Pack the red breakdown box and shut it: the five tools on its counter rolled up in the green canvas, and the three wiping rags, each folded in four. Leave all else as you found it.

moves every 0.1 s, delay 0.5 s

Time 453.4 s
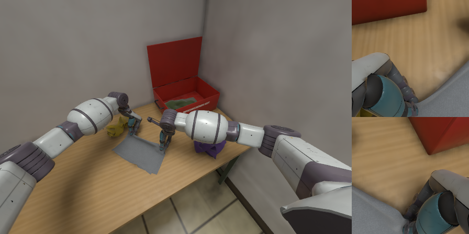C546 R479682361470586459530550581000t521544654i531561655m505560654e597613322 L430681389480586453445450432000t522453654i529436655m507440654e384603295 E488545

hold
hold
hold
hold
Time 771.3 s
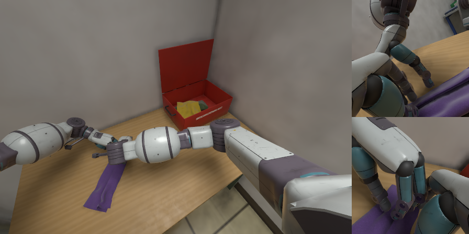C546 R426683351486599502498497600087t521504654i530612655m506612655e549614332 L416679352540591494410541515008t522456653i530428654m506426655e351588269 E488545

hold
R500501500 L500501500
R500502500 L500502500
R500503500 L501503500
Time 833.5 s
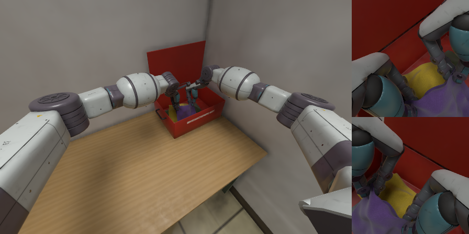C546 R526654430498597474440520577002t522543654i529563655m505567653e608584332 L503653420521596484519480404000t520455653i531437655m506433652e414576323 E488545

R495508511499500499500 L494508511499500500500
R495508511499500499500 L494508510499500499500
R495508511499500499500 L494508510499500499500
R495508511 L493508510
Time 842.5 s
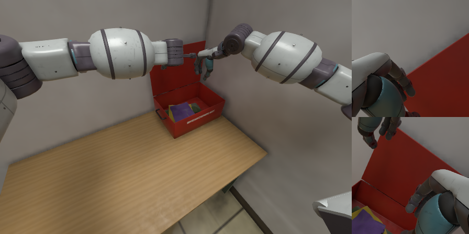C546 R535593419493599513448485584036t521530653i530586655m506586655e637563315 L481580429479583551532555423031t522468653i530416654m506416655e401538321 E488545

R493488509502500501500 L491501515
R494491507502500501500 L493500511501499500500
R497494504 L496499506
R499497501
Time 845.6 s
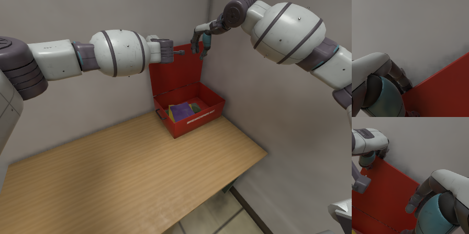C546 R528570426489597519451478584035t522530653i530585655m506586655e631557322 L468579447473577558533564431029t522467653i530417654m506417655e404540322 E488545

L505501492t500499500i500501500m500502500
L506501490i500499500m500501500
L507501488t500494499i500503500m500501500
L509501487t501485496i500509498m500504498
L510502486500501500500t502478493i499515496m500507497e498498499
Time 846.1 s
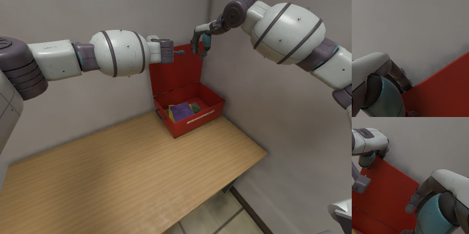C546 R528570426489597519451478584035t522530653i530585655m506586655e631557322 L468579446473577558533564431029t522466653i530417654m506417655e404540322 E488545

L509503485t502483494e498497499
L509504484500501500500e497498498
L509504484500501501500t501490496i500510496
L509505483500502500500m500502499
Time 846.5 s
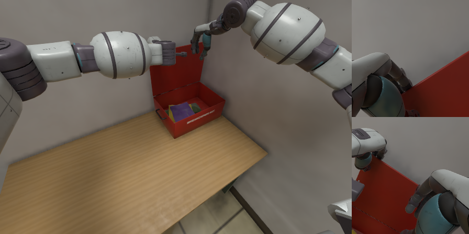C546 R528570426489597519451478584035t522530653i530585655m506586655e631557322 L471580442473577558533564431023t522462652i530418654m506419654e403540322 E488545

L510506483499502500500t501487496i500513496m500505499
L510506483
L509507484499501500500t501487495i500514496e499500500
L509508484499501500500t500487495i500513496m501504499e499500500
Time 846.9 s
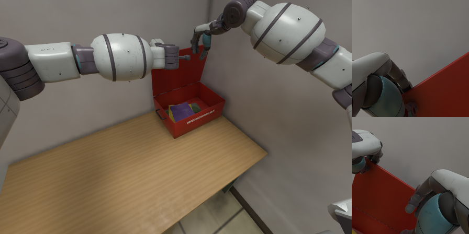C546 R528570426489597519451478584035t522530653i530585655m506586655e631557322 L475581436474577558532564430005t523450649i529424653m506424652e402540321 E488545

L509508484499502500500t500490497i500511497m501503500e499501500
L509509485t499492498i500508498m500501501e499503500
L508509486499502500500t499495499i500506499m500500501e499503500
L508510487t499498499i500503499m500499500e500504500
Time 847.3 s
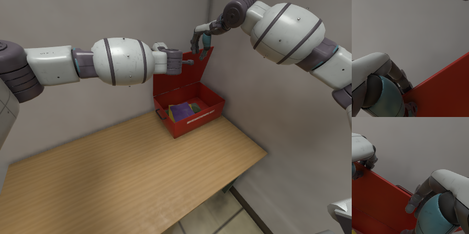C546 R528570426489597519451478584035t522530653i530585655m506586655e631557322 L479583429475577559531564429003t523450650i529425653m506427652e401541321 E488545

L508510487498501500500t498501500i500502499m500498500e500504500
L508511488t498503501i500501500m500498501e501504500
L507511488499501500500t498503501i500500501e501505500
L507511488t499501501e500505500
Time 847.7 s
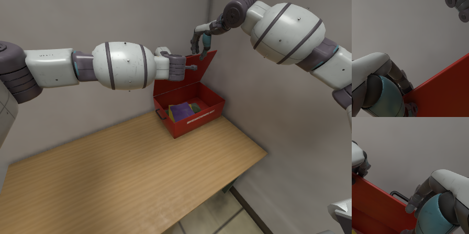C546 R528570426489597519451478584035t522530653i530585655m506586655e631557322 L482586422476577559530563428003t523451651i530426653m506427653e400542321 E488545

L507509488499501500500e500505501
L507509489t500505502i500498501m500499501e501504501
L505506492t500506501
Lt500506500
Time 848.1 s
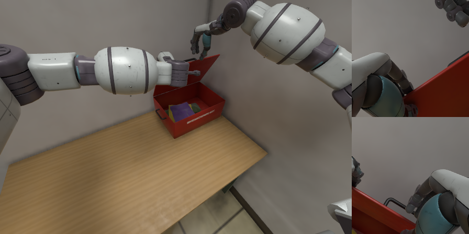C546 R528570426489597519451478584035t522530653i530585655m506586655e631557322 L486590417477578558529562427008t522454652i530426653m506425653e401543321 E488545

L501502499t500503500
L500501500
L500500500500501500500t500499500
Lt501497500
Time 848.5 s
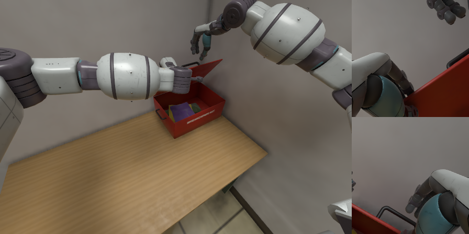C546 R528570426489597519451478584035t522530653i530585655m506586655e631557322 L489593412478579557528561426013t521458653i530425655m506424654e401545321 E488545

Lt501496500
R498501503499500499500t500501500i500499500m500499500 Lt500495499
R495504509497500498500 Lt500495499
R491507517495500497500 Lt500494499
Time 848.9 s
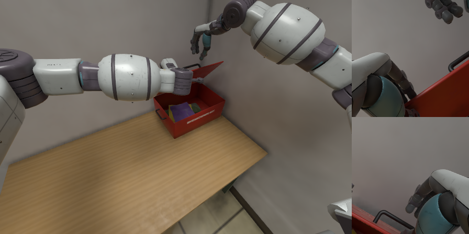C546 R528570426489597519451478584035t522530653i530585655m506586655e631557322 L489594411478579557528561426020t521465654i530424655m506424655e401546321 E488545

R487511524492500495500t500506499i500496499m500498499 Lt500494499
R486515527491500494500t500502500i500498500m500498500e465493526 Lt500493498
R485519526490500494500t500502500i500499500m500499500 L499500501
R488520522491501495500t500508498i500495499m500497499
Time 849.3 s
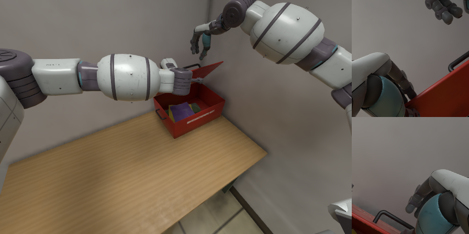C546 R528570427490598519450479584034t522531653i530585655m506585655e630557323 L489594411479579558527561426019t522464654i530424655m506424655e401546321 E488545

R491521517493501495500t500501500i500499500m500499500
R494520512494500495500t500503500i500498500m500498500
R495520508495500496500t501509498i500494499m500496499
R497519505497500498500t500499500i500501500m500499500
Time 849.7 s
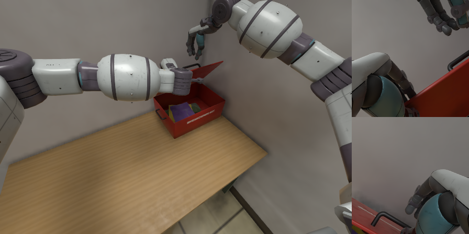C546 R523575435496600508449491586028t522534653i530582654m506583654e620556331 L489594411479579558527561426016t521461653i530424655m506424655e401546321 E488545

R498518503499500499500i500502501 Lt501496499
R500515501
R500513500
R501511499
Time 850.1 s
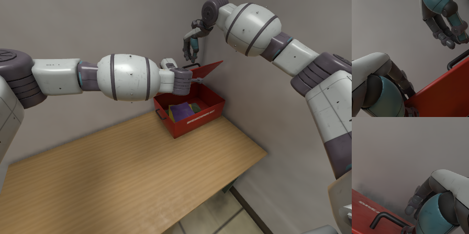C546 R520583441502600496449504586022t522538653i530580654m506581654e608555338 L489594411479579558527561426015t521460653i530424655m506424655e401546321 E488545

R501509499
R501506500
hold
hold
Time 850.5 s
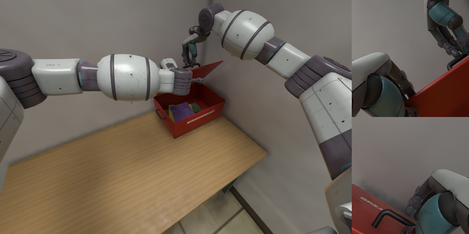C546 R519590442504600494449507586023t522537653i530581655m506580654e605558339 L489594411479579558527561426015t521460653i530424655m506424655e401546321 E488545

hold
Rt500502500i500495499m500497500
Rt500504500i500494499m500496500
Ri500495500m500495500
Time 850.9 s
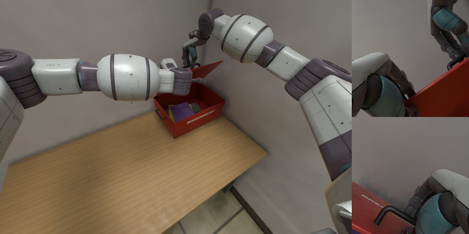C546 R520593442504600495449507586024t522536653i530580655m506580654e606560339 L489594411479579558527561426015t521460653i530424655m506424655e401546321 E488545

Rt500503500i500496500m500495500 Lt500497500
Rt500503500i500496500m500495500
Ri500495500m500495500
Rt500503500i500496500m500495500
Rt500503501i500501500m500501500
Rm500501500
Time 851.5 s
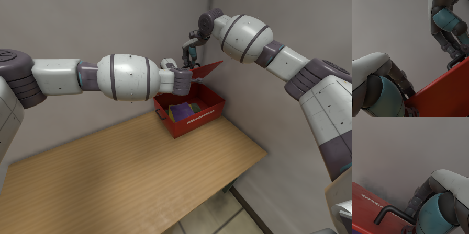C546 R520593442504600495449507586016t522539653i530575654m506577654e606560339 L489594411479579558527561426015t522460653i530424655m506424655e401546321 E488545

Rt500504499i500495499m500497499 Lt500497499
Rt501514494i499487496m501492497
R500500500t502524490i499481493m501489496
Rt503525489i499481492m501490495
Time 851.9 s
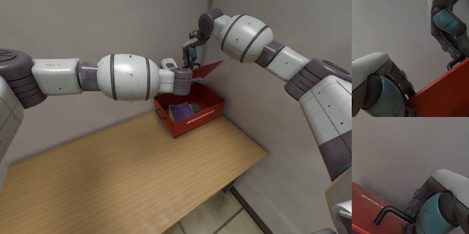C546 R520593442504600495449507586009t522542653i530571655m506571655e606560339 L489594411479579558527561426015t521460654i530424655m506424655e401546321 E488545

Rt503524490m500490495
hold
Ri500482492
Lt500498499
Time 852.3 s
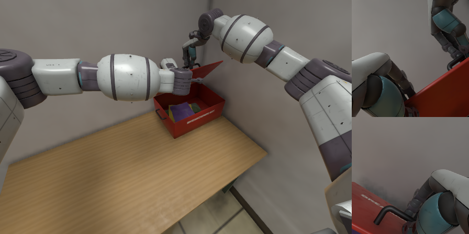C546 R520593442504600495449507586005t522545653i530570655m506571655e606560339 L489594411479579558527561426015t521460653i530424655m506424655e401546321 E488545

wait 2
Lt501499500
hold
L500499499t501500500i500499500m500499500
L501496497
L503492494t500501500i500499500m500499500
Rt502522492i501482493 L504486490t500502500i500498500m500498500
L505483487e498490499
L504482485500501500500t499503500i500498500m500497500e497488498
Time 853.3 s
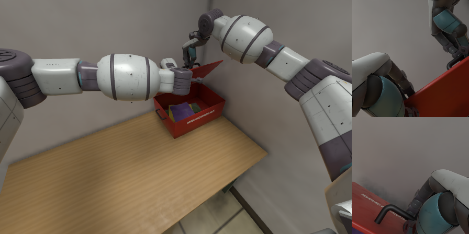C546 R520594442504600494449507586001t522548651i528568654m505569654e606560338 L489594411479579558527561426015t522460653i530424655m506424655e401546321 E488545

L503484482m500499500e495489497
R501499496 L499485477499502499500t500504500i500496500m500497500e489490494
R502501494 L496486471498503499500t500501500i500499500m500499500e483491492
R504504490501500501500e512501494 L489487467496503499500t500504500i500496500m500496500e476491488
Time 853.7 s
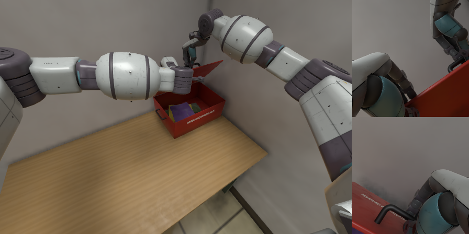C546 R520594442504600494449507586001t522548652i529568654m505569654e606560338 L490591409479579558527561426018t522461653i530423655m506423655e401545321 E488545

R505506488502500501500 L485490465495503499500t500501500i500499500m500499500e473493485
R507506487503500501500 L481491466495503499500t500504500i500496500m500496500e470493482
R507507486503500501500i498481492m501490496 L480495465495503498500t500501500i500499500m500499500e469495481
R507508485502499502500 L479498466495503498500t500504500i500496500m500496500e469497480
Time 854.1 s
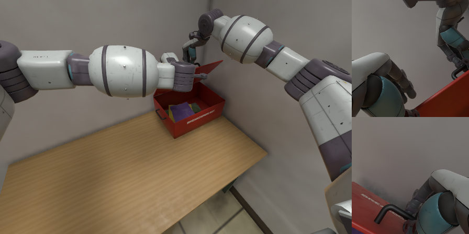C546 R520594442504600494449507586000t522548652i531568654m505569654e606560338 L491585403480579558526561425023t521464653i530420655m506420655e398540319 E488545

R507508485502499502500 L479499466495503499500t500501500i500499500m500499500e470498479
R507508486503499502500 L479499467494503499500t500504501i500496500m500496500e471498478
R507508486503500502500t502521492i496481492 L478499467494503499500t500501501i500499500m500499500e471498476
R507509485503500502500 L477500467495502499500t500504500i500496500m500496500e471499475
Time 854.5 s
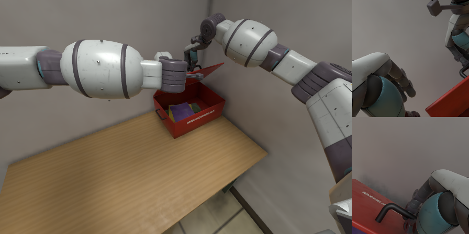C546 R522597438503600497450504586000t522550651i531567654m506567653e612561335 L485580389484582555523557421029t521467653i530417655m506417655e388537314 E488545

R507509485 L477500467496502499500t500500499i500500499m500500499e472498474
R507510486502499501500t504520492i499479491m500491496 L477502467496502499500t501503500i500497500m500497500
R507511486502499502500 L477503468495502499500t501501500i499500500m500499500
R506510487503499502500 L476503468495501499500t500504500i500496500m500496500
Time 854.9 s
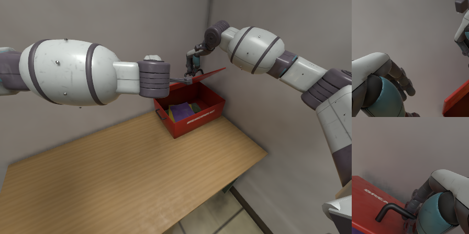C546 R525601433501600500450500586000t522550651i533566654m506566653e618564330 L477580376488586550520551417036t521470653i530414655m506414655e376536305 E488545

R505509486503499502500 L476504469496501500500t500501500i500499500m500499500e475500470
R504507487 L480504473497501500500t500504500i500496500m500496500e479500474
R503505488502499501500i489480491m501496498 L485503479498501500500t500507500i500494500m500494500e484500479
Rt501521490i490485493m501495497 L492502487t500507500i500493500m500493500
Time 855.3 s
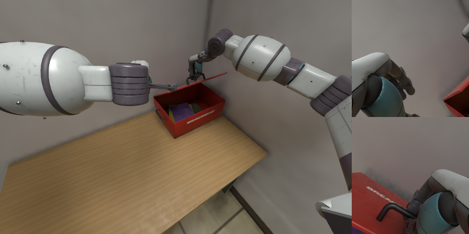C546 R527607429499600503450496586000t522552651i533567654m506565653e625567325 L468580363491589545518546413040t521472653i530412654m506411654e364536295 E488545

R500497494 Lm500496500
Rt503521491i494482492m501493497 L500500498
hold
hold
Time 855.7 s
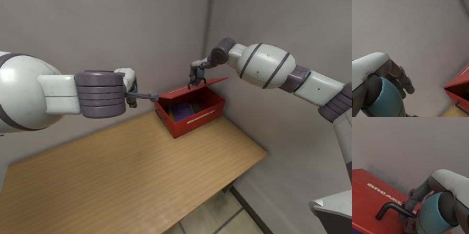C546 R530612426497600507450493587000t524552651i539564654m505562653e629569321 L459582352492591541517542411046t521475653i530409655m506408654e354537283 E488545

hold
hold
L501498496
hold
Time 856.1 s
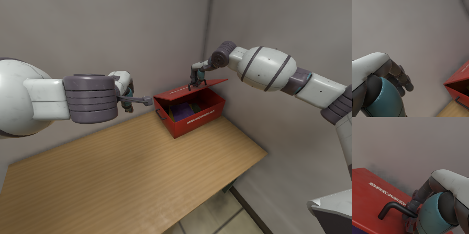C546 R530614424496600508450491586000t521554650i532566654m506563653e630570320 L456583349493591540516541410059t521482653i530402655m506402655e351537280 E488545

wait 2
R502500496
R503504494502499501500
R504509492
R505513491503499501500 L501499498
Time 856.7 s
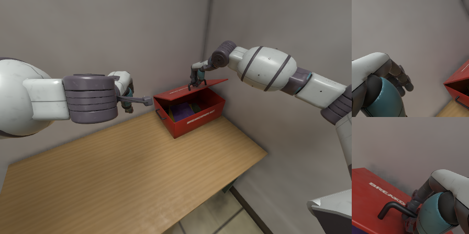C546 R530614424496600507450492586000t521554650i533566654m506562653e630570320 L457583349493591540516541410059t521482653i530402655m506402655e352537280 E488545

R506516490503500502500
R506518489503500502500t501519492
R506520488504499502500
R506520489504499502500
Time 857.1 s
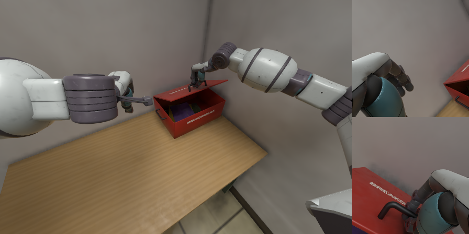C546 R530615424495600509450490586000t521554650i533566654m506562653e631570319 L457583349493591540516541410059t521482653i530402655m506402655e352537281 E488545

R506520489504499502500
R505519490503500502500
R505519491503499502500
R504518492503499502500e508503491
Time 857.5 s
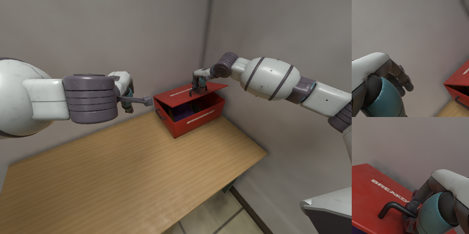C546 R532622421493599512450486586000t521554651i532565654m506562653e635573315 L457583349493591540516541410059t521482653i530402655m506402655e351537281 E488545

R504516493503499502500
R503513494503500501500t500519492
R503510495
R502509495502499501500
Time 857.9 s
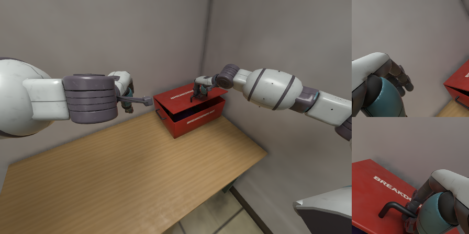C546 R534631417491598517451481585000t521553651i532565654m506562653e639576310 L457583349493591540516541410059t521482653i530402655m506402655e351537281 E488545

R502509495502499501500
R502509495
R502507496
R502505496501500500500
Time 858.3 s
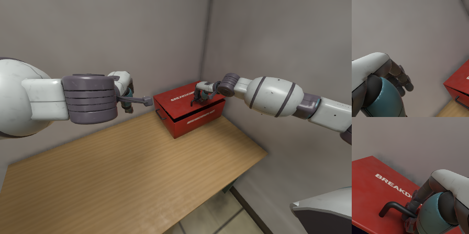C546 R535637415488597521451476584000t520553651i532565654m506562653e641578306 L457583348493591540516541410059t521482653i530402655m506402655e351537280 E488545

R502504496t499519492i497483493
R502505496501499500500
R502505496501499501500
hold
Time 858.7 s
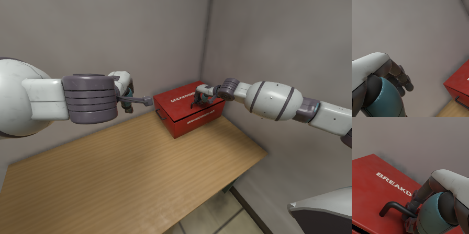C546 R536641415487597522451474583000t520554651i532565654m506562653e641580305 L457583348493591540516541410059t521482653i530402655m506402655e352537280 E488545

R501501497
R501500497
Rt498519492
hold
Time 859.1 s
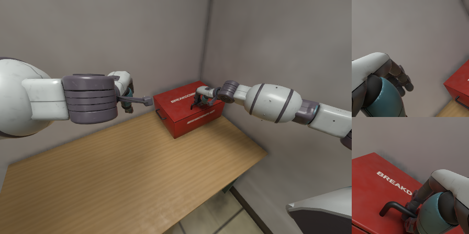C546 R536643415487596523451473583000t520554651i533565654m506562653e642581304 L457583348493591540516541410059t521482653i530402655m506402655e352537280 E488545

hold
R501500497500499499500t499509496i498491497m500497498
R501500498499499499500t500500499i500499500m500499500 Lt500501500m500499500
R501499498499499498500t500499500i500500499m500501500 Li500499500
R500499499499500498500i500499499m500500499
R500499499498500499500m500500499 Lt500502500i500498500m500498500
R500499500498500499500t499500500i500499500 Li500499500m500499500
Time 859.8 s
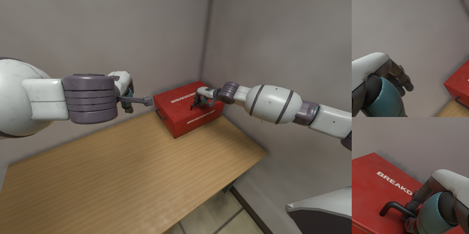C546 R536644414486596524452472583000t520554651i533566655m506562653e642582304 L457583349493591540516541410059t521482653i530402655m506402655e352537281 E488545

R500498500t499497500i500503500m500504500 Lt500503500i500498500m500498500
R499498501499500499500i499502499 Lt500501500
R499498501498500499500t499493500i499506499m500508500 Lt500502500i500497500m500497500
R499498500t500495501i499502500m500506501 Li500499500m500499500
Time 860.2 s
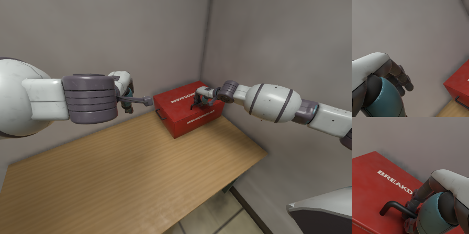C546 R536643415488597522451475583000t521552651i533568655m506563653e641581305 L457583349492591540516541410061t521483653i530401655m506401655e351537281 E488545

R500498500499500499500t501492502i499504501m500507501 Lt500503500i500498500m500498500
R500498500499500499500t501493502i498503501 Lt500502500
R500497501498500499500t501491501i498506500m500506501 Lt500503500i500497500m500497500
R500496500t500497500i499501500m500501500 Lt500501500i500498500m500498500
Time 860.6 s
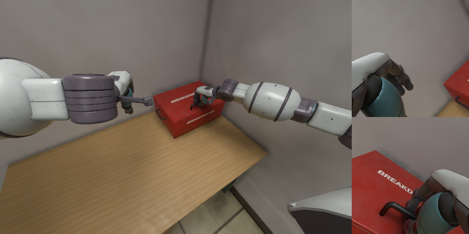C546 R536643415489597520451477584000t520549651i532570654m506567653e641581306 L457582349492591540516541410065t521485653i530399655m506399654e351537281 E488545

R500494500t500496500i500503500m500503500 Lt500502500i500498500m500498500
R500491499t500498500i500501500
R500488499t500495500i500505500m500505500 Lt500503500i500498500m500498500
R500486499t500498500i500502500m500502500
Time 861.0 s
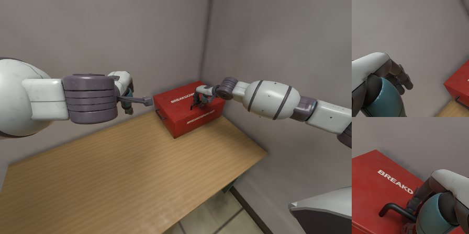C546 R536642415490598518450479584014t521541653i531575655m506575654e640580307 L457583349492591540516541410070t521487653i530397655m506397654e351537281 E488545

R501482499t500496500i500504500m500504500 Lt500503500i500497500m500497500
R501478498t501498500i500502500m500502500
R501475496t501495500i500505500m500505500e504487500 Lt500502500i500498500m500498500
R500473493t500498500i500501500m500502500 Lt500502500i500498500m500498500
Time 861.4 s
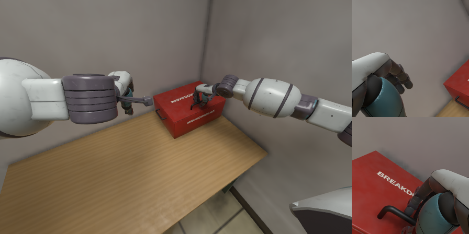C546 R536640415490598517450481585022t521536653i530578655m506578654e640579307 L457583349492591540516541410074t521489653i530395655m506395654e351537281 E488545

R499470487500501500500t500495500i500504500m500504500 Lm500498500
R498470480501502500500t500498500i500502500m500502500 Lt501502500i500498500m500498500
R496471474501502501500t500495500i500505500m500505500 Lt501502500i500498500m500498500
R494473471501502501500t500498500i500502500m500501500 Lt500502500i500498500m500498500
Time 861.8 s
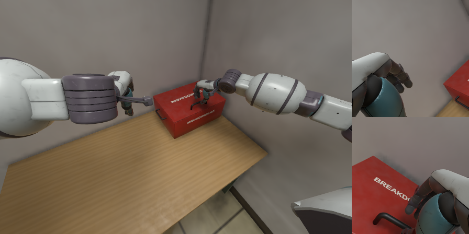C546 R536632414490598517450480585030t521532653i530582655m506582654e641577307 L457582349492591540516541410080t521492653i530392655m506392654e351537281 E488545

R494476469501503501500t500495500i500504500m500504500 Lt500502500i500498500m500498500
R492478468501503501500t500498500i500501500m500501500 Lt500502500m500498500
R492480468501503501500t500495500i500504500m500505500 Lt500502500i500498500m500498500
R490480467501502501500t500498500i500502500m500502500e506491493 Lt500503500i500498500m500498500
